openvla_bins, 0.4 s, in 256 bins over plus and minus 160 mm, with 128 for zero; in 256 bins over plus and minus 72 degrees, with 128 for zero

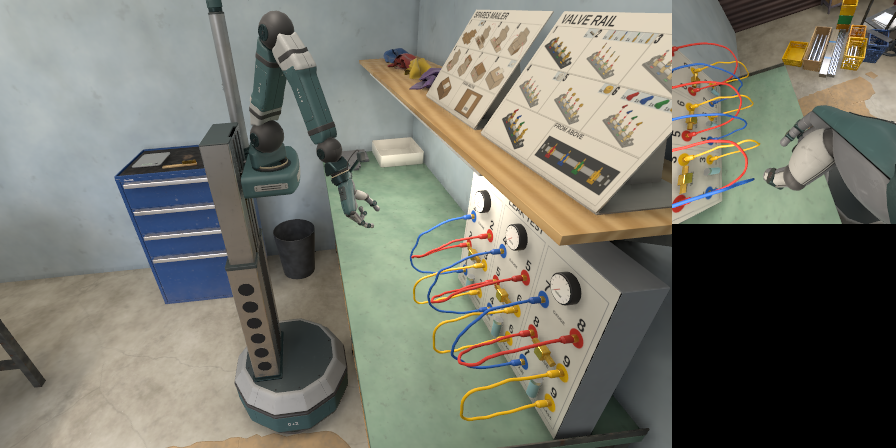R 112 -23 1102, 79 46 42, -34 88 -33, 26, tips 15 18 124, 15 75 125, 6 43 74. Base. Camera 909, -6 -85 -52

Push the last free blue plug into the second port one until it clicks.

125 127 128 128 128 128 69 128 128 128 128 128 128 128 128 128 128 128 128
